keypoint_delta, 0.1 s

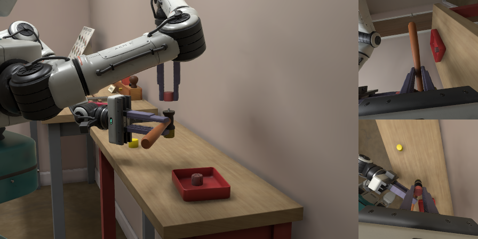R -28 252 1397, 0 100 0, 100 0 -8, 27. L -42 319 1329, 85 0 -53, 0 100 0, 21. Base. Camera 442, 0 22 98, 100 0 0

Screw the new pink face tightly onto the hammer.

R500509500527500498473500502 L500500500500478500500520500 B500500500
